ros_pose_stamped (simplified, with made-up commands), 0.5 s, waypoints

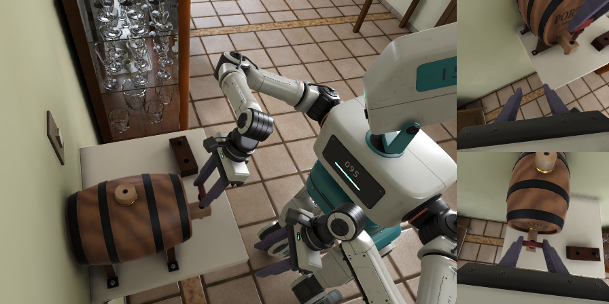R 515 -141 201, 41 -8 -91, -20 -98 0, 52. L 455 69 154, 43 -24 -87, -49 -87 0, 58. Base. Camera 747 251 964, -37 -49 -79, -87 49 10
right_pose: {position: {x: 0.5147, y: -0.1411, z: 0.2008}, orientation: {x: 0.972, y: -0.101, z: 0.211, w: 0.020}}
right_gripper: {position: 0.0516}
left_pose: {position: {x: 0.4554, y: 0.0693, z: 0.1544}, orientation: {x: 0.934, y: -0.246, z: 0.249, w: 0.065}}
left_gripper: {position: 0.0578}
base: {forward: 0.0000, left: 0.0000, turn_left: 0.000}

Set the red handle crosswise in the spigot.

right_pose: {position: {x: 0.5146, y: -0.1408, z: 0.1953}, orientation: {x: 0.973, y: -0.100, z: 0.209, w: 0.022}}
right_gripper: {position: 0.0416}
base: {forward: -0.0001, left: 0.0000, turn_left: 0.000}
